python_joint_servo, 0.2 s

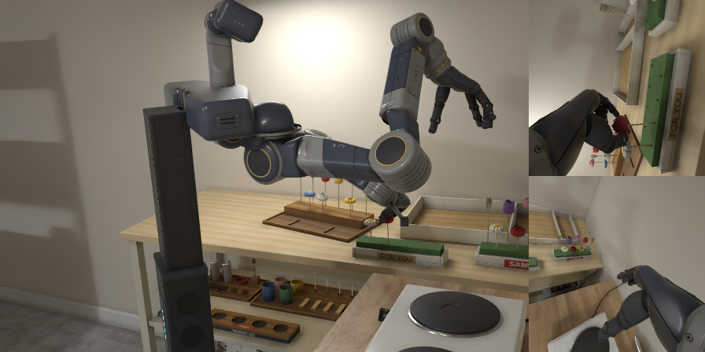R joints 55 97 -41 93 73 -110 34, 486 -295 494, 1 1 -100, 100 -8 1, 96, tips 15 -12 123, 21 106 124, 4 106 125, -13 107 122, -28 104 102. L joints 6 71 -102 74 22 -107 72, 547 129 142, -1 67 -74, -97 -19 -16, 22, tips 15 -21 124, 15 -70 125, 7 -45 63, -10 -43 56, -22 -41 51. Torso joints 701. Base. Camera -287 -1393 743, 27 93 -25, 95 -30 -7
right.servo_j([0.956, 1.685, -0.707, 1.622, 1.272, -1.917, 0.599])
right.gripper.move(0.096)
right.move_thumb(0.015, -0.012, 0.123)
right.move_index(0.021, 0.106, 0.124)
right.move_middle(0.004, 0.106, 0.125)
right.move_ring(-0.013, 0.107, 0.122)
right.move_little(-0.028, 0.104, 0.102)
left.servo_j([0.113, 1.233, -1.776, 1.294, 0.387, -1.865, 1.248])
left.gripper.move(0.022)
left.move_thumb(0.015, -0.021, 0.124)
left.move_index(0.015, -0.070, 0.125)
left.move_middle(0.007, -0.045, 0.063)
left.move_ring(-0.010, -0.043, 0.056)
left.move_little(-0.022, -0.041, 0.051)
torso.move(0.701)
base.move(0.000, 0.000, 0.000)

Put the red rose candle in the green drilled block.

left.servo_j([0.113, 1.223, -1.773, 1.268, 0.390, -1.838, 1.238])
left.gripper.move(0.007)
left.move_thumb(0.016, -0.031, 0.122)
left.move_index(0.016, -0.060, 0.123)
left.move_little(-0.021, -0.041, 0.051)
